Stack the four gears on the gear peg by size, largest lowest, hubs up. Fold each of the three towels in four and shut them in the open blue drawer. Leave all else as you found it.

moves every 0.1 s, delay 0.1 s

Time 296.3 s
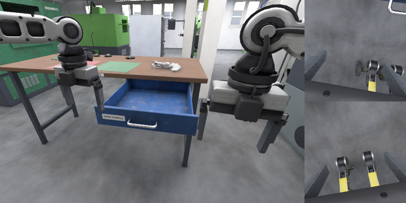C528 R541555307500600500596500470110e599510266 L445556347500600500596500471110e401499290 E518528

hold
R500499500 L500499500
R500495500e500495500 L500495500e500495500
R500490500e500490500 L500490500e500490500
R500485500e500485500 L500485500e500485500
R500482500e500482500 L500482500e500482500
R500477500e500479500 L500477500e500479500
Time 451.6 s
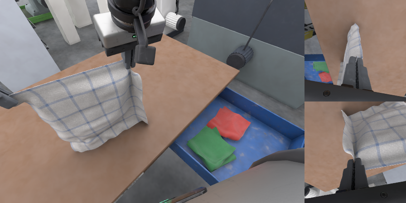C552 R484555322482594529414499449003e562477306 L432554292519597515450497586002e380494224 E481552

R484532534498501498500 L481533532504500502500
R484534534497501497500 L481534531504500502500
R484535533497500497500 L481535530504500502500
R485536532497500497500 L481537530504500502500e498521519
R486537532497501497500 L482538529504500503500
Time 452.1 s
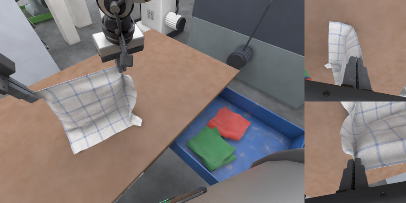C552 R474572339485596524414499449003e549489316 L422571308516597521450490586002e380501234 E481552

R486536531497501497500 L483538528504500503500
R487535529498500498500 L483536527505500503500
R488534527499500499500 L483535525505500502500
R488533527 L484534524505500502500
R489532526502501500500 L485533523504500503500
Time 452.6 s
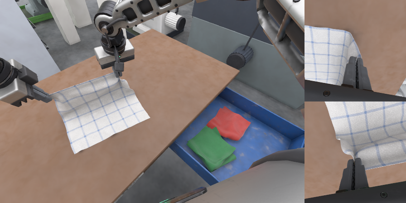C552 R466591353488597519414499449003e536506322 L414590323512595527450482585002e380511245 E481552

R489531525 L485532522504500503500
R490530524503501501500 L485531521504500503500
R490529523504501501500 L486530520504500502500e507514514
R492526521504500501500 L487527518504500502500
R493523519503500501500 L488524516504500502500
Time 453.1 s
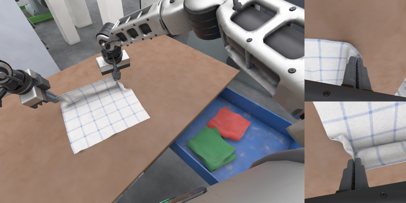C552 R459606364486596523414499449003e526523322 L407606334508594534451474583002e384520254 E481552

R495519516503501501500 L490520513503500502500
R497515513 L492517511502500502500
R499511510 L494512507
R500508507501500500526 L496508504501500501526
R501505505 L497504502
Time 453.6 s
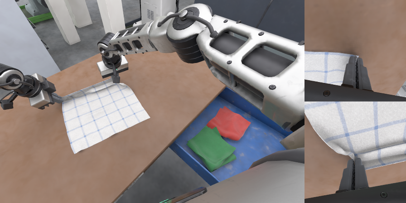C552 R455614370484595526414499449005e519534318 L404614340506593537452470583002e387526259 E481552

R501502502 L499502501501500500500
hold
hold
R499497502 L499497501
R499492503 L498493502
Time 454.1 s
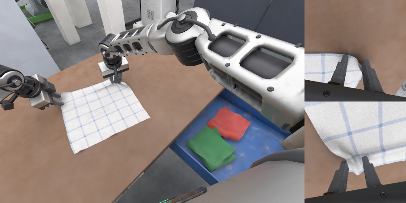C552 R456615372484595526414499449029e519535318 L403615341506592538452469582028e387527259 E481552

R499485501500497499500 L499485502
R501480498499493498508 L501480498498500500509
R504479492498486498500 L505478493496500501500
R508481487497479497509 L509481487495499501516
R511487482496472495500 L511488482493499501500
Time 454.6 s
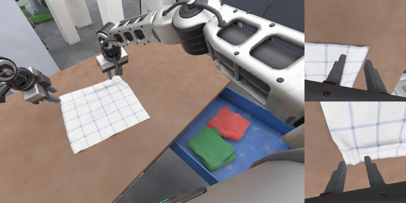C552 R457606370483596522423501437046e522530320 L404606339505594535452472583046e386523258 E481552

R512493478496467494510 L512494479491499501509
R513497476496465494500 L513497478491499501500
R515498477496465494500 L514497478491499501500e499497498
R515497478497464494500 L514497477491499501500e499500499
R515497478498464493500 L514498477491499501500e501497501
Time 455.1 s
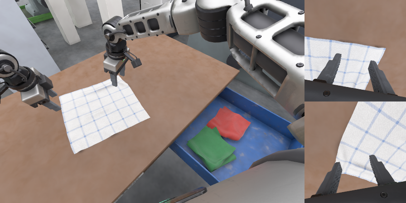C552 R464603358485599506474502404056e532525323 L411603328503598520451484585055e386518256 E481552

R515497478499465493500 L514497478491500501500
R515497479500466493500e505489501 L514497478491500501500
R514497482501468493500e506489500 L512497480492499501500
R511498484501472494500 L510498483493499501500
R508499489500480496500 L508499488494500501500
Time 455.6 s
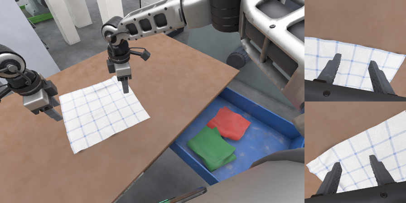C552 R472601348496600500536501407056e537521324 L418601316501600505450496586055e386515257 E481552

R506499493500488497500 L506499492496500501500
R503499497500494498500
hold
hold
L500500500
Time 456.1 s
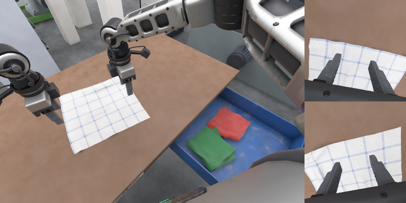C552 R474601345500600500551500414056e538519324 L420601314500600500450500586055e387514258 E481552

R500501500 L500501500
R499505502 L500505502
R499510505 L500510506
R498518509 L499518511
R497524513 L499524514
R496527513 L500526516
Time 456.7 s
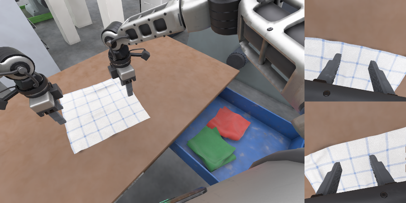C552 R473605347500600500550500414056e536523324 L420605316500600500450500586055e389517260 E481552

R497525512 L500525515
R498521509 L500521510
R499516506 L500516506
R499510502 L500510503
R500505501500501501491 L500506501500500500492
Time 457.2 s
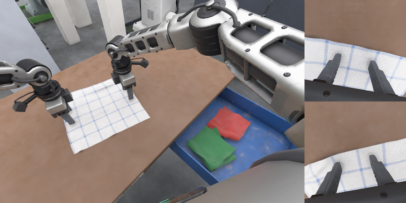C552 R472617352500600500550499414056e530533323 L420617322500600500450500586055e393525266 E481552

R500502500
R499502501500500500490 L499502501500500500490
hold
R499502501500500500490 L499502501500500500490
R500502501500500500490
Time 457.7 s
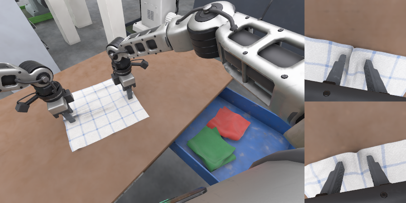C552 R471618353500600500550500413046e530534323 L420618323500600500449500586037e394526267 E481552

R500502501500500500490 L499502501500500500490
R500502501500500500490 L499502501500500500490
R499502501500500500490 L499502501500500500491
R499502501500500500490 L499502501500500500491
R499502501500500500490 L499502501500500500495
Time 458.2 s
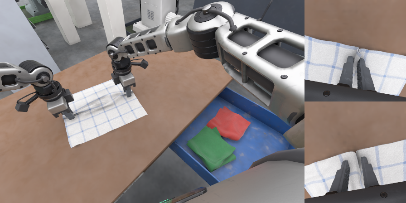C552 R471618354500600500550500413024e529534323 L419618324500600500449500586010e394527267 E481552

R499502501499500500492 L499502502500500500495
R499502501499500500493
L499502501
R500502501500500500495 L499502501
hold
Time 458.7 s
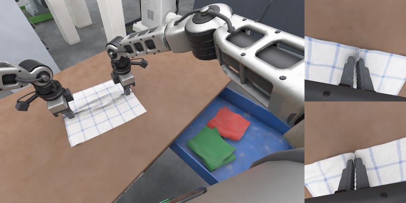C552 R471618354500600500550500413005e528535322 L419618324500600500449500586007e394527267 E481552

R500502501
hold
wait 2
R500497501 L499497500
R499490502 L499490501
R499479503 L498480503
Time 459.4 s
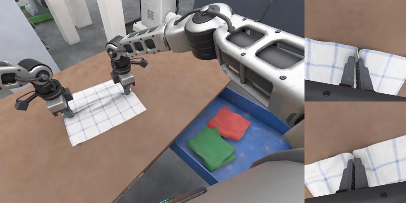C552 R470617355500600500550500413003e528534322 L419617324500600500449500586003e394526267 E481552

R499471504 L497471504e498483497
R497463508 L496462506e498479496
R494457511 L494457510e500479497
R492455514 L491456514
R491457516 L490457516
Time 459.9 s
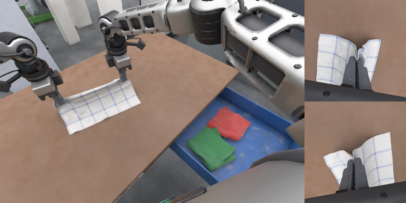C552 R468598359499600500550500413003e529526323 L416598328500600500450500586003e393517265 E481552

R491462517 L491462516
R492469515 L492469515
R494478512 L493478511
R496487508 L496486507
R498494503 L498493503
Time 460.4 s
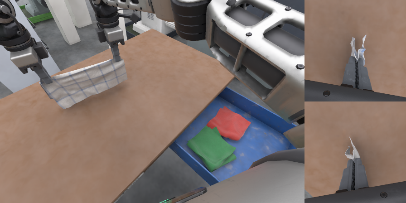C552 R464582366499600499550500413003e519521318 L412582335500600500450500586003e396512267 E481552

hold
hold
L500501500
hold
hold
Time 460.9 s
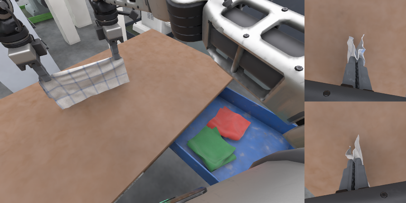C552 R464581366500600500550500413003e517521317 L412581336500600500449500586003e396511267 E481552

hold
L499501500
hold
R500500501
hold
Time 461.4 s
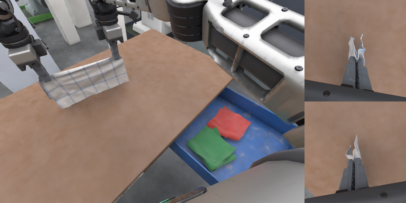C552 R464581366500600500550500413003e517521317 L412581336500600500450500586003e396511267 E481552

hold
hold
hold
hold
hold
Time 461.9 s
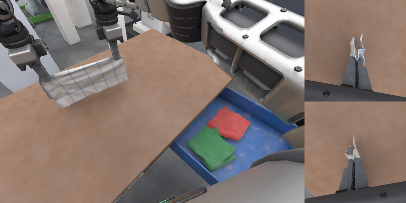C552 R464581366499600500550500413003e516522317 L412581336500600500450500586003e396511267 E481552

hold
hold
hold
R502503497501500500500 L502502497
R504506494502500500500 L504506493501500501500
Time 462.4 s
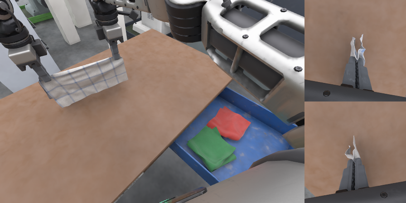C552 R464581366499600500550500413003e516522317 L412581336500600500449500586003e396511267 E481552

R508511489503500501500 L506511488503500502500
R510515483503500502500e534487511 L509515483504500502500
R513520478504500503500e537487510 L512520478504500502500
R515524474504500503500 L514523474504500502500
R516526472504500502500 L515526472504500503500
